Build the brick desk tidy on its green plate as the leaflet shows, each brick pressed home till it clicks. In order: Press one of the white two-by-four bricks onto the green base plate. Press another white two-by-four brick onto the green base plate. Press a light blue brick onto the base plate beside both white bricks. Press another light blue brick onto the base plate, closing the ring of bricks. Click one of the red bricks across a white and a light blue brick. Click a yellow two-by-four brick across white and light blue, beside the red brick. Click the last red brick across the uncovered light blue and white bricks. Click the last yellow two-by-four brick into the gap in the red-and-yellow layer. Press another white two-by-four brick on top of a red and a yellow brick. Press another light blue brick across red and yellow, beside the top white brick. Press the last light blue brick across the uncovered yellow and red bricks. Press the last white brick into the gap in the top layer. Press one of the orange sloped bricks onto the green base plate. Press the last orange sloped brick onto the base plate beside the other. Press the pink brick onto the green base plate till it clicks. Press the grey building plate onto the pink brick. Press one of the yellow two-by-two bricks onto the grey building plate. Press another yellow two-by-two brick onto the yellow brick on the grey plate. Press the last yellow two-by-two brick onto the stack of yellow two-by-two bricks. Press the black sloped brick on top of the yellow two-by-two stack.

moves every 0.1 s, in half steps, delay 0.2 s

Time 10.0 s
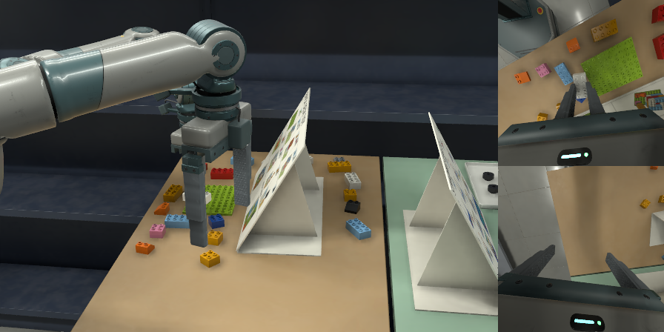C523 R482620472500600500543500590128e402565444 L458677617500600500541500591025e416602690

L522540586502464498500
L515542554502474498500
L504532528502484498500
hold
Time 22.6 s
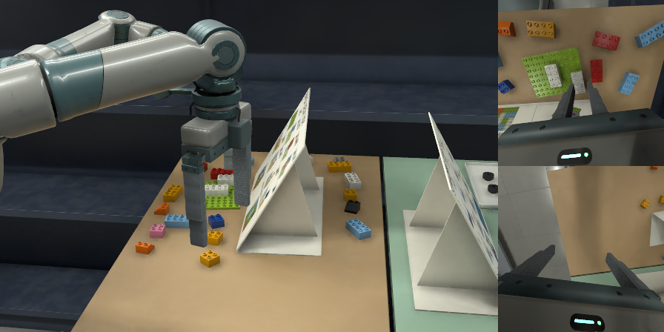C523 R481620472500600500543500590128e402565444 L476680665500600500505500600031e400594697

L538512626500542500500
L536526624500542500500
L532536612502540498500
L524540587502534498500
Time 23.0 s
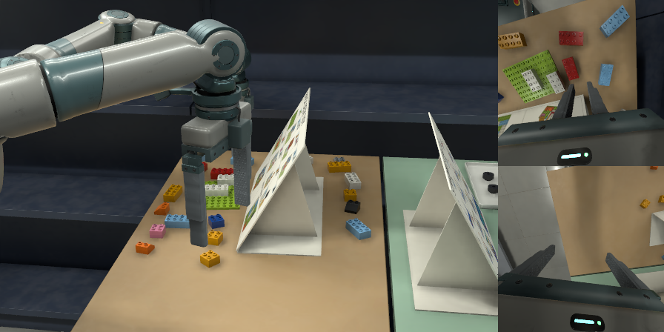C523 R482620472500600500543500590128e402565444 L481679680499600499523501597031e400593697

L516542560504526497500
L509538533
L504534514502508500500
L501526504
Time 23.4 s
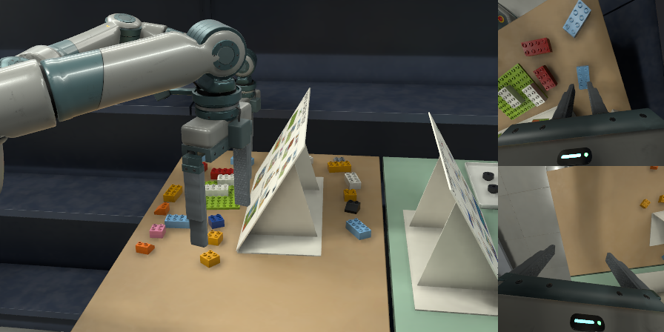C523 R482620472500600500543500590128e402565444 L487686696500600499542501591031e404596696

L498522500
hold
hold
hold
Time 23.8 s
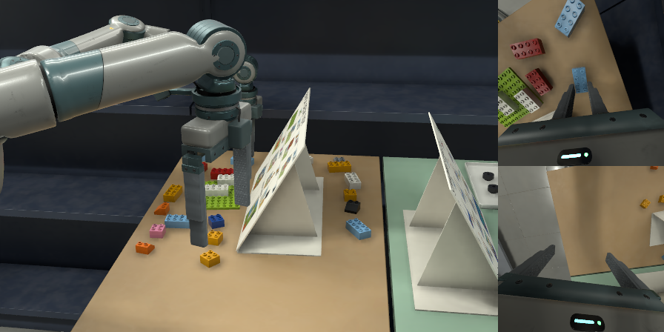C523 R482620472500600500543500590128e402565444 L487690697499600500544501590031e406597695

hold
L498502498500500500469
hold
hold
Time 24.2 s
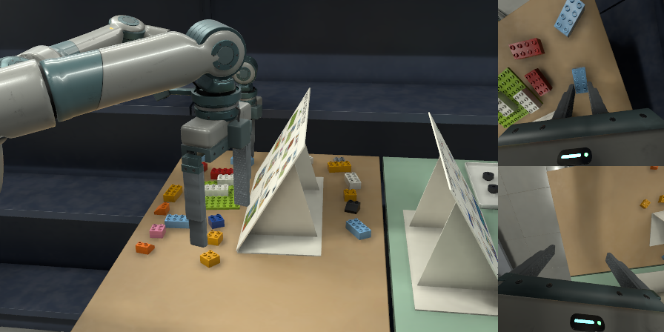C523 R481620472500600500543500590128e402565444 L487690697500600500544500590031e406597695

hold
L498500498
L497488494500492500500
L496474488500484500500
L495462481500470500500
L494458473500460500500
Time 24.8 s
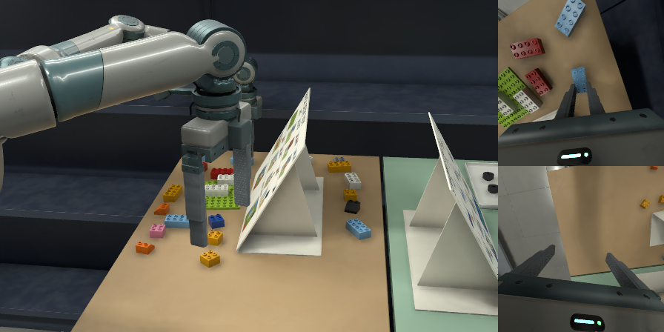C523 R482620472500600500543500590128e402565444 L487690697499600500543500590025e406597695

L491464469500452500500
L492470465500450500500e494504503
L492476463500448500500
L491478459500448500500
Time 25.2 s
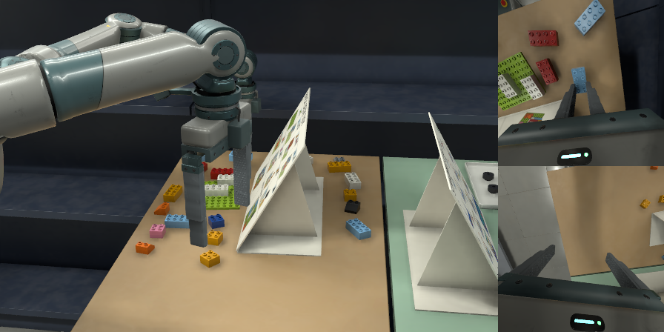C523 R481620472500600500543500590128e402565444 L486684693500600500523500597025e404596696

L491480459500448500500
L491482457500448500500
L491482457500450500500
L491484457500448500500
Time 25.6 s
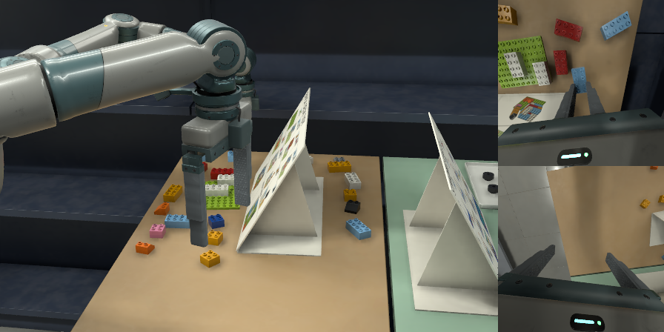C523 R482620472500600500543500590128e402565444 L485681687500600500495500600025e402596697

L491486457498448500500
L491488455498448500500
L491488455498448500500
L491488455500448500500
